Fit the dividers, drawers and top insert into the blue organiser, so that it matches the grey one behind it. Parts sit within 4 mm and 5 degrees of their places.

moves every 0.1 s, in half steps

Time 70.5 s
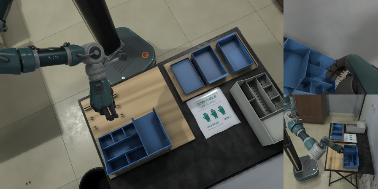C572 R453708302512593466514464408028t515525624i524569625m507568625r490540566l478539559e379625321

R502490513497484501500
R501496507498492499500
hold
R499500502500500500500
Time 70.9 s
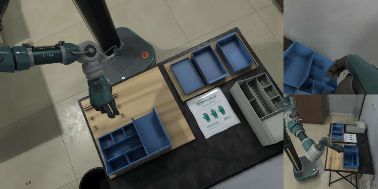C572 R453707303515593465522463410028t515525624i524569625m507568625r490540566l478539559e375625323

hold
hold
B499508500
B496521501
B494536501
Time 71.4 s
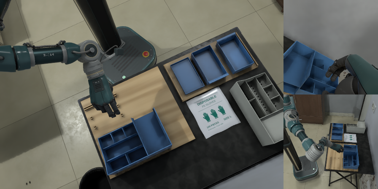C572 R454707305515593466521463410028t515525624i524569625m507568625r490540566l478539559e378625326

B492548501
B491556501
B490559501
B490557501
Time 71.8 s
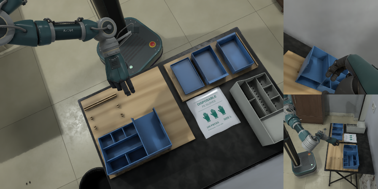C572 R469707326515593465522463410028t515525624i524569625m507568625r490540566l478539559e391625345

B491551501
B493541501
B496528500
B498513500
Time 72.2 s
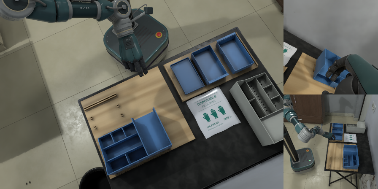C572 R479707342515593465522463410028t515525624i524569625m507568625r490540566l478539559e401625361

R498500499
hold
hold
hold
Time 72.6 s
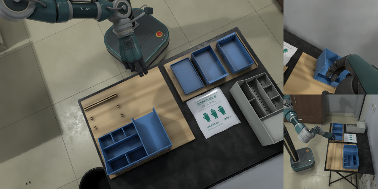C572 R479707341515593466522463410028t515525624i524569625m507568625r490540566l478539559e401625361

hold
hold
hold
hold
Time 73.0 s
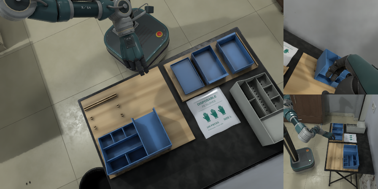C572 R480707342515593466522463410028t515525624i524569625m507568625r490540566l478539559e402625361

R501500503
R501510503e497512501
R501528503e497528501
R498544504e497540501
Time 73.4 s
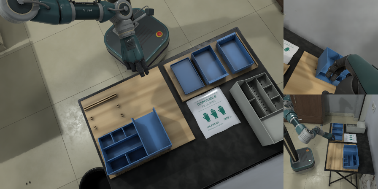C572 R480711342515593466522463410028t515525624i524569625m507568625r490540566l478539559e402628361

R501550503e503546499
R501548503e500546500
R501542503e497544501
R500536504e495540502
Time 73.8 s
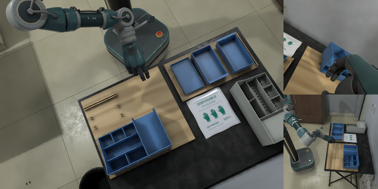C572 R480722342515593466522463410028t515525624i524569625m507568625r490540566l478539559e403638361

R501526503e492534502
hold
R499500502
hold
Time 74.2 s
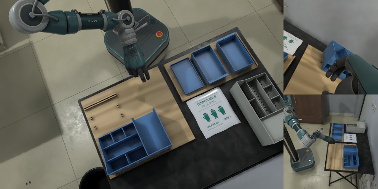C572 R480724342515593466522463410028t515525624i524569625m507568625r490540566l478539559e402642361

hold
hold
hold
R501500503e489512508
Re480518512
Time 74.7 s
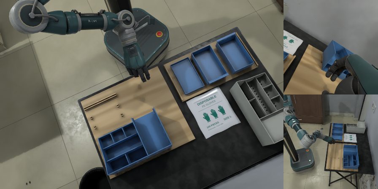C572 R480724342515593466522463410028t515525624i524569625m507568625r490540566l478539559e401643361

R498500504e478522515
Re478522515
Re481520515
R501500503e483520514
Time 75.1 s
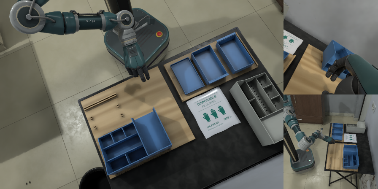C572 R480724342515593465522463410028t515525624i524569625m507568625r490540566l478539559e397648364

Re483518514
Re483518514
Re483516514
Re483518516
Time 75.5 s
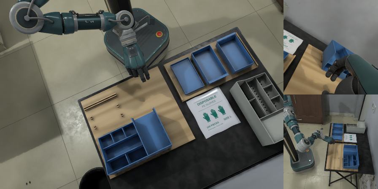C572 R480724342515593465522463410028t515525624i524569625m507568625r490540566l478539559e394653367

Re484520517
R500500504501500498500e484518517
Re485522519
Re484524521
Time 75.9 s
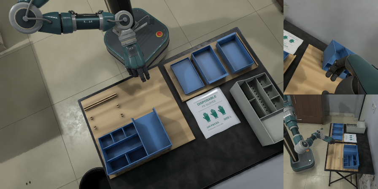C572 R480724342516593466522463410028t515525624i524569625m507568625r490540566l478539559e391657371

Re486526522
Re485526524
Re486530526
Re486534531
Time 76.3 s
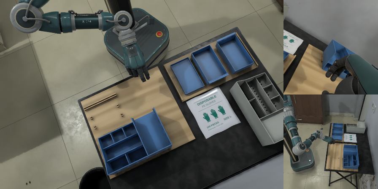C572 R480724342516593466522463410028t515525624i524569625m507568625r490540566l478539559e388664376

Re485538535
Re488542539
R499500502500502500500e490546544
Re490552552
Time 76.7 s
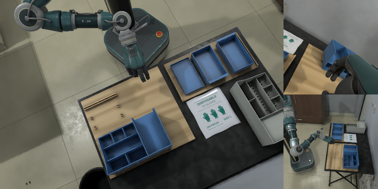C572 R480724342515593466522463410028t515525624i524569625m507568625r490540566l478539559e385673385

Re494556558
R501498503e498558563
R501498503e500544550
Re500520525
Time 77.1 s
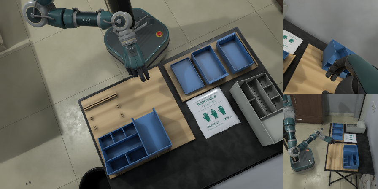C572 R480724342515593466522463410028t515525624i524569625m507568625r490540566l478539559e385685397

hold
hold
hold
R517500511501498498500
R534498521
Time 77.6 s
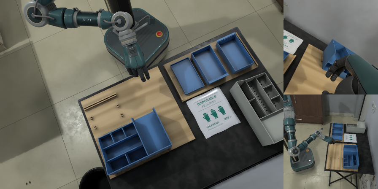C572 R481724343516593466522463410028t515525624i524569625m507568625r490540566l478539559e386686398

R556498530502496496500
R572500539503494495500
R585500546503494495500
R591500551503494495500e575550509
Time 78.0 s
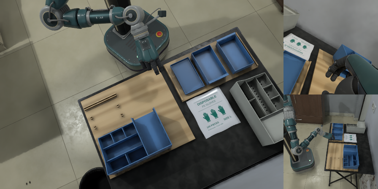C572 R495725350520593468524464410028t515525624i524569625m507568625r490540566l478539559e398697400

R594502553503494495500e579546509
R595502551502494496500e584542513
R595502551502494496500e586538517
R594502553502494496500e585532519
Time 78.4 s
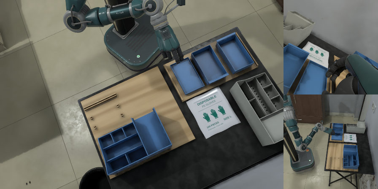C572 R516725361523593471527465410028t515525624i524569625m507568625r490540566l478539559e416706403

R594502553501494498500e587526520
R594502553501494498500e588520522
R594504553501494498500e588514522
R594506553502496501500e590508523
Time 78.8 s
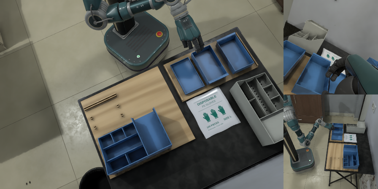C572 R537727373526593473530466411028t515525624i524569625m507568625r490540566l478539559e436711408

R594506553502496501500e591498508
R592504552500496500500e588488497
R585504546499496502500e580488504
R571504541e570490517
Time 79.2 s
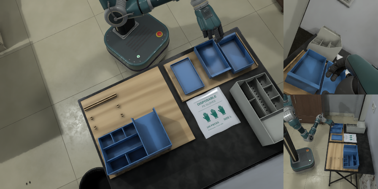C572 R557728383525593474533466412028t515525624i524569625m507568625r490540566l478539559e455709410

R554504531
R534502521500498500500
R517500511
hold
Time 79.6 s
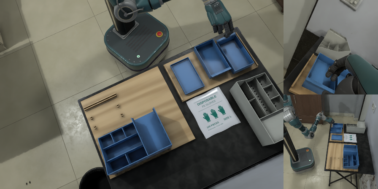C572 R565729388525593474534467412028t515525624i524569625m507568625r490540566l478539559e463708413

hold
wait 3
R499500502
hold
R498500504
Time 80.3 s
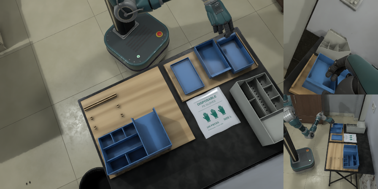C572 R565729388525593474534467412028t515525624i524569625m507568625r490540566l478539559e463708413

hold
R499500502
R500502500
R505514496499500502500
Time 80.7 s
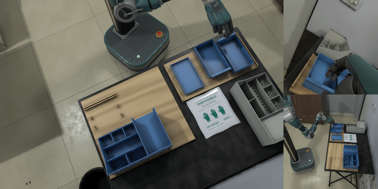C572 R565729388525593474534467412028t515525624i524569625m507568625r490540566l478539559e463708413

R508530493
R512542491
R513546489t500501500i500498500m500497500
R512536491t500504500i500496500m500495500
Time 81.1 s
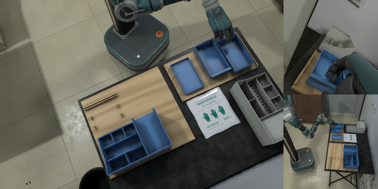C572 R567738385524594474534467412028t515525624i524568625m507567625r490540566l478539559e464708413

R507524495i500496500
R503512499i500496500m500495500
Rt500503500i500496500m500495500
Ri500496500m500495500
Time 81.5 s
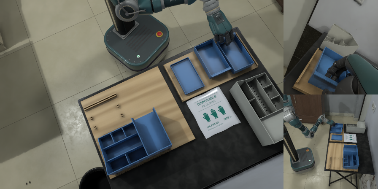C572 R568741384524594474534467412018t515529624i524563625m507561625r490540566l478539559e465708414

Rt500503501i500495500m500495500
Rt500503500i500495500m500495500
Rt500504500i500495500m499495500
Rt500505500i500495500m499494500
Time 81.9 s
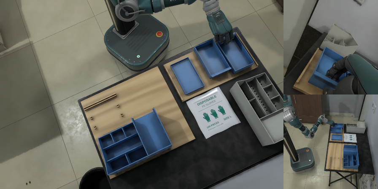C572 R568741384524594474534467412008t515533624i524557625m507555626r490540566l478539559e464708414

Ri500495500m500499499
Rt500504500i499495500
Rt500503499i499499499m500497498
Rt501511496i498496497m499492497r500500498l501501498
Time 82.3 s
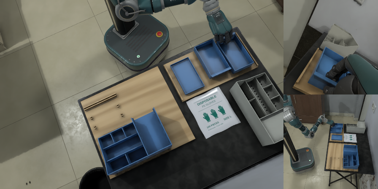C572 R568741384524594474534467412003t515536625i524553626m507554625r490540566l478539559e464708414

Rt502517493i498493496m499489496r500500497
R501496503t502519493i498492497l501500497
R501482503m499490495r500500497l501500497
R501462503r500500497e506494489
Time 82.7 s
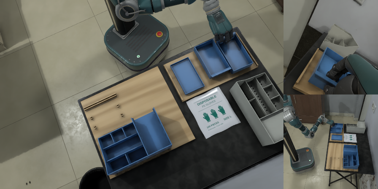C572 R568740384524594474534467412000t515538624i523553625m506552625r490540563l479539556e465708414

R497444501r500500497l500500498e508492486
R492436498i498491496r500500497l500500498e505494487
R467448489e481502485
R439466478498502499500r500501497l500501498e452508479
